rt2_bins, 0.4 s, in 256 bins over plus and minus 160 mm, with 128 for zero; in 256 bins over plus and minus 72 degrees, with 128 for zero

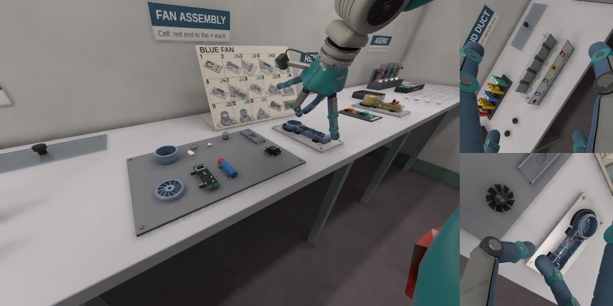R 355 -446 116, 38 -20 -90, -15 -98 15, 5, tips 0 -11 119, 95 0 109, 0 7 117, -94 0 111. L 268 372 369, 69 -37 -62, -46 -89 1, 126, tips 0 73 123, 73 0 123, 0 -73 123, -73 0 123. Base. Head -38 32. Camera 147 -55 246, 67 -53 -52, -62 -79 0

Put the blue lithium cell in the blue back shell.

0 148 213 122 142 127 129 204 128 116 134 131 128 125 128 143 137 125 128 125 128 128 128 128 128 128 0 128 128 128 128 128 128 128 128 128 128 128 128 128 128 128 128 128
